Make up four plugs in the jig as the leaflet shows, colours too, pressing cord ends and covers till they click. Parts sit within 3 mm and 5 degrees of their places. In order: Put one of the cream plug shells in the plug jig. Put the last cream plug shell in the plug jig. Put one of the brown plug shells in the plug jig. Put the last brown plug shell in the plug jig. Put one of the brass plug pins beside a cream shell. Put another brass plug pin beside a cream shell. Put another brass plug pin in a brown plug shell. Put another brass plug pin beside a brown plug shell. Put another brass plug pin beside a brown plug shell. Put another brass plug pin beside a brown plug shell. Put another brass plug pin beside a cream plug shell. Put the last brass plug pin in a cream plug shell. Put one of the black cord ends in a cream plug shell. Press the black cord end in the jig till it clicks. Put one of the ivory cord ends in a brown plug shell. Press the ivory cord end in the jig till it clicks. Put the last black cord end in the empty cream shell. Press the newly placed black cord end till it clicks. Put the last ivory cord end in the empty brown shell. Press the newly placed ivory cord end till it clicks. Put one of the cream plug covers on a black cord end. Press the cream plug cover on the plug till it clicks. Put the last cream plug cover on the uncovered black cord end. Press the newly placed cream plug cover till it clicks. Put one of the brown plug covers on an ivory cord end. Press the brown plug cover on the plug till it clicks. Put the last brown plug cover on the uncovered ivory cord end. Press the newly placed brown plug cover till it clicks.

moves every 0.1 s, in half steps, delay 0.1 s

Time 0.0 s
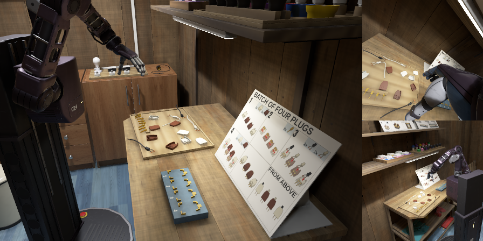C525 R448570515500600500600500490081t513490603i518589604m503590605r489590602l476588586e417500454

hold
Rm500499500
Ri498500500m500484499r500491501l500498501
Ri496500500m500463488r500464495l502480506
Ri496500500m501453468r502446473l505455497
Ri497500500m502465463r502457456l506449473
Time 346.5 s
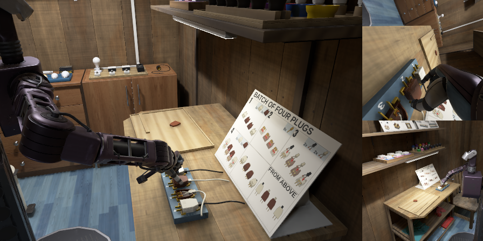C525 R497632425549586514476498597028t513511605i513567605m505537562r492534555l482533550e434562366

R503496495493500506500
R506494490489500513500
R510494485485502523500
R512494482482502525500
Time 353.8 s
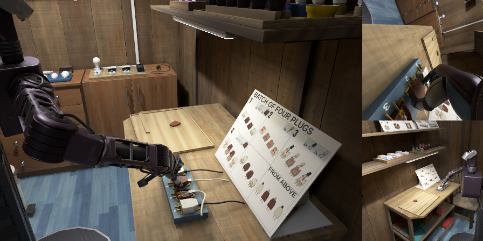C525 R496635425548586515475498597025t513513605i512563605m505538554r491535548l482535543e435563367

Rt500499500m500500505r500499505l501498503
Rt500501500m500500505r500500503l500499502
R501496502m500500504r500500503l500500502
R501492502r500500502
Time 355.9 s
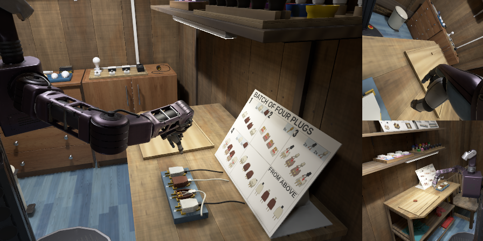C525 R494627464521598507445506583029t513511605i512568605m505537562r492533556l482533550e457573390

R492498595490476517500
R494498555494486510500
hold
hold
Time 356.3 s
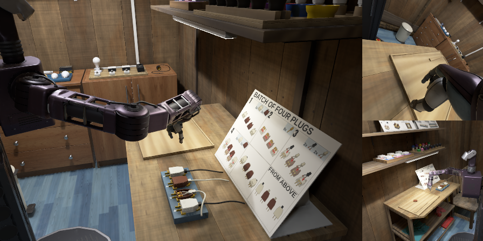C525 R493627480510599502433505574029t513511605i512568605m505537562r492533556l482533550e467577412

hold
hold
hold
B500501500
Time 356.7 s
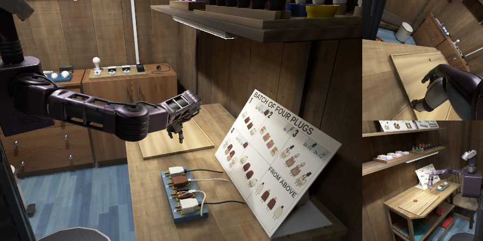C525 R493627480510599503433505574029t513511605i512568605m505537562r492533556l482533550e467577412

B504506500
B511517500
R498500507500500500500 B519529500
R499500511 B525540500
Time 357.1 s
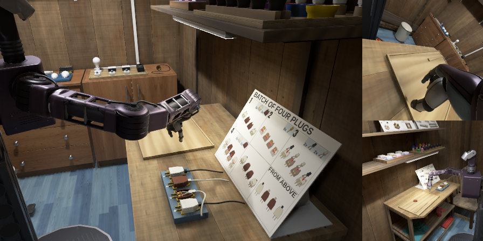C525 R493627484510599503433505574029t513511605i512568605m505537562r492533556l482533550e466576415

B529547499
B532551499
B533552500
B530548500
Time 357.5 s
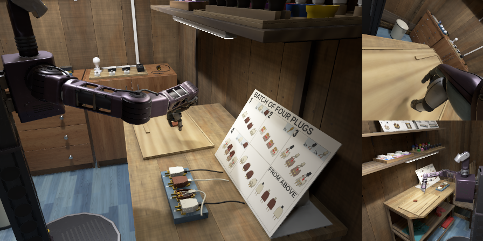C525 R492627513510599503433505574029t513511605i512568605m505537562r492533556l482533550e465577444

B526542500
B520533500
B514522500
B507510499
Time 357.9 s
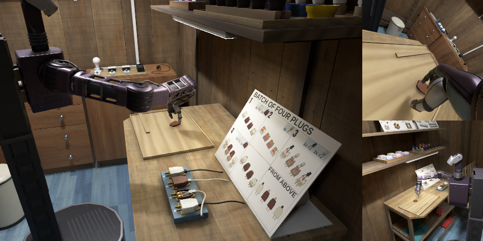C525 R491627529510599503433505574029t513511605i512568605m505537562r492533556l482533550e464577459

hold
hold
hold
hold
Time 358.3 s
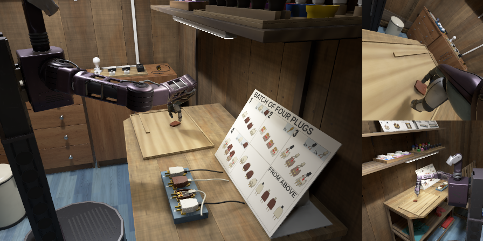C525 R491627529510599503433504574029t513511605i512568605m505537562r492533556l482533550e464577461

hold
hold
hold
R497498519499496502500
